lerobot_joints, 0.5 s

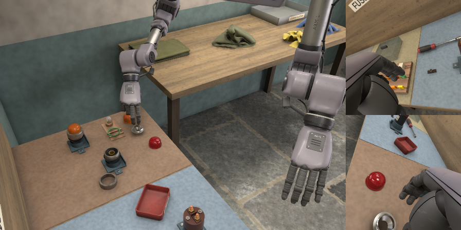R joints -38 25 116 36 -42 -25, 257 -321 81, 0 0 -100, 88 47 0, 59, tips 15 10 124, 24 84 125, 5 84 125, -11 40 66, -27 37 60. L joints 6 1 113 1 -82 1, 496 277 249, 0 0 -100, -100 0 0, 96, tips 15 12 123, 26 -105 124, 5 -106 125, -16 -106 122, -40 -102 103. Torso joints 656. Base. Camera 1069 230 819, -72 -35 -60, -43 90 0
{"right_j1.pos": -37.5, "right_j2.pos": 25.3, "right_j3.pos": 115.8, "right_j4.pos": 35.7, "right_j5.pos": -41.5, "right_j6.pos": -25.1, "right_grip.pos": 61, "right_thumb_x.pos": 14.8, "right_thumb_y.pos": 9.9, "right_thumb_z.pos": 124.3, "right_index_x.pos": 23.9, "right_index_y.pos": 83.9, "right_index_z.pos": 125.1, "right_middle_x.pos": 5.0, "right_middle_y.pos": 83.8, "right_middle_z.pos": 125.3, "right_ring_x.pos": -11.3, "right_ring_y.pos": 40.4, "right_ring_z.pos": 65.9, "right_little_x.pos": -27.0, "right_little_y.pos": 37.4, "right_little_z.pos": 59.8, "left_j1.pos": 6.2, "left_j2.pos": 1.4, "left_j3.pos": 113.0, "left_j4.pos": 1.2, "left_j5.pos": -82.2, "left_j6.pos": 0.6, "left_grip.pos": 100, "left_thumb_x.pos": 15.0, "left_thumb_y.pos": 12.0, "left_thumb_z.pos": 123.1, "left_index_x.pos": 25.9, "left_index_y.pos": -105.4, "left_index_z.pos": 124.4, "left_middle_x.pos": 5.0, "left_middle_y.pos": -106.2, "left_middle_z.pos": 125.3, "left_ring_x.pos": -16.1, "left_ring_y.pos": -106.3, "left_ring_z.pos": 121.7, "left_little_x.pos": -39.7, "left_little_y.pos": -102.0, "left_little_z.pos": 103.2, "t1.pos": 655.7, "forward.pos": 0.0, "left.pos": 0.0, "turn_left.pos": 0.0}

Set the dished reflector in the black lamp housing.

{"right_j1.pos": -36.7, "right_j2.pos": 24.3, "right_j3.pos": 113.1, "right_j4.pos": 37.4, "right_j5.pos": -40.8, "right_j6.pos": -28.7, "right_grip.pos": 62, "right_thumb_x.pos": 14.7, "right_thumb_y.pos": 9.7, "right_thumb_z.pos": 124.3, "right_index_x.pos": 23.4, "right_index_y.pos": 84.0, "right_index_z.pos": 125.1, "right_middle_x.pos": 5.0, "right_middle_y.pos": 83.9, "right_middle_z.pos": 125.3, "right_ring_x.pos": -11.3, "right_ring_y.pos": 40.4, "right_ring_z.pos": 66.7, "right_little_x.pos": -27.0, "right_little_y.pos": 37.2, "right_little_z.pos": 60.0, "left_j1.pos": 6.2, "left_j2.pos": 1.4, "left_j3.pos": 112.9, "left_j4.pos": 1.2, "left_j5.pos": -82.1, "left_j6.pos": 0.6, "left_grip.pos": 100, "left_thumb_x.pos": 15.0, "left_thumb_y.pos": 12.0, "left_thumb_z.pos": 123.1, "left_index_x.pos": 25.9, "left_index_y.pos": -105.4, "left_index_z.pos": 124.4, "left_middle_x.pos": 5.0, "left_middle_y.pos": -106.2, "left_middle_z.pos": 125.3, "left_ring_x.pos": -16.1, "left_ring_y.pos": -106.3, "left_ring_z.pos": 121.7, "left_little_x.pos": -39.7, "left_little_y.pos": -102.0, "left_little_z.pos": 103.2, "t1.pos": 655.8, "forward.pos": 0.0, "left.pos": 0.0, "turn_left.pos": 0.0}
